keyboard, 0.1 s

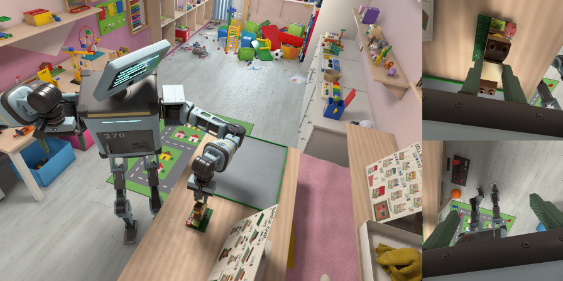R -467 656 674, 0 100 0, -98 0 -19, 110. L 26 927 683, 0 100 1, -94 0 33, 31. Base. Camera 1081, 5 65 76, 100 -8 0

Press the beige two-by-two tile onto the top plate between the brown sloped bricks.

L> f1 x30
